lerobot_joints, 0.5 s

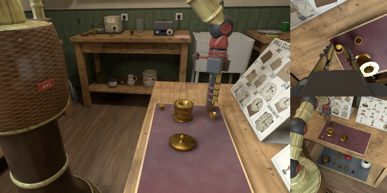R joints -31 67 19 50 0 44 31, 677 387 859, 0 0 -100, 1 -100 0, 38. Torso joints 420. Camera 797 -368 1223, -44 78 -44, 87 48 -2
{"j1.pos": -30.9, "j2.pos": 67.1, "j3.pos": 18.8, "j4.pos": 50.5, "j5.pos": 0.0, "j6.pos": 43.6, "j7.pos": 30.6, "grip.pos": 29, "t1.pos": 419.7}

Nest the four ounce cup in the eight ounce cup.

{"j1.pos": -30.9, "j2.pos": 67.2, "j3.pos": 18.7, "j4.pos": 50.4, "j5.pos": 0.0, "j6.pos": 43.6, "j7.pos": 30.6, "grip.pos": 22, "t1.pos": 419.7}
